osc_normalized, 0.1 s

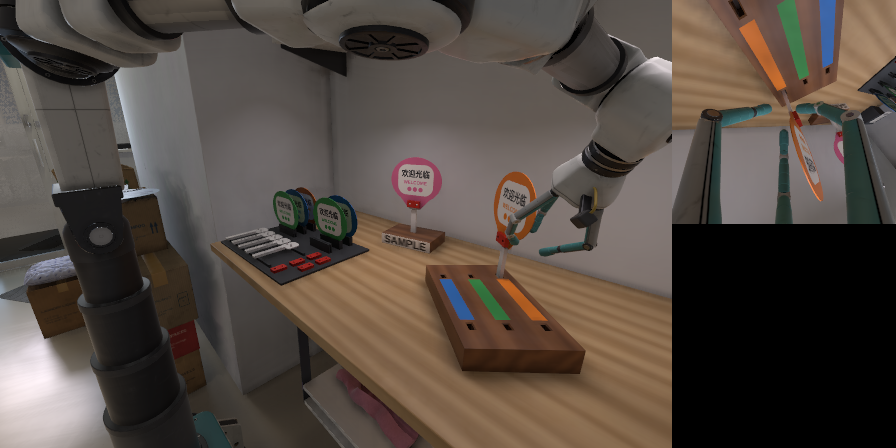R 622 -538 984, 40 46 -79, 7 85 53, 43, tips 0 -28 199, 24 14 200, -24 14 200. Base. Camera -15 -716 1209, 61 73 -31, 75 -66 -4

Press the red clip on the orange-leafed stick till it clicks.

[0.059, 0.066, -0.025, 0.000, 0.000, 0.000, 0.50, 0.000, 0.000, 0.000, 0.000, 0.000, 0.000, 0.000, 0.000, 0.000, 0.000, 0.000, 0.000]
